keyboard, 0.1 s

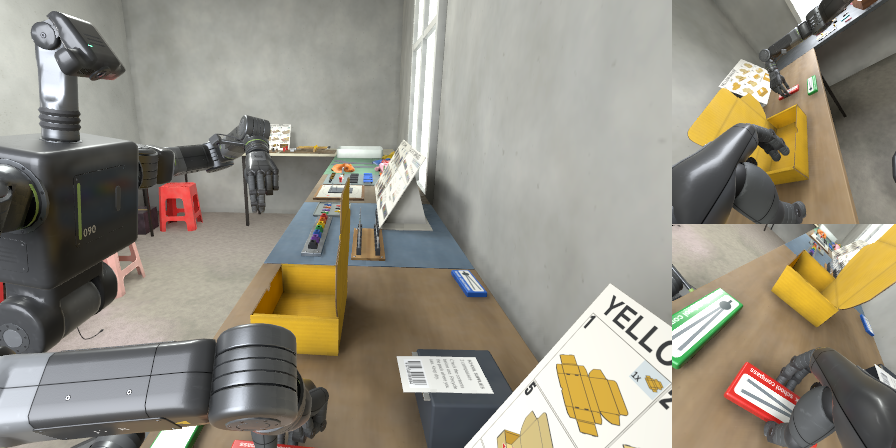R -67 407 382, 0 100 0, 13 0 99, 42, tips 15 15 124, 24 72 125, 6 72 125, -10 40 62, -21 40 56. L -194 227 941, 5 99 -16, -27 17 95, 60, tips 15 -9 124, 23 -84 126, 6 -84 125, -10 -40 66, -21 -39 59. Base. Camera 421, 0 28 96, 100 0 0

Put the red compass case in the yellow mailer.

R> r7 x15 ring 0 0 -2 little -1 0 -1
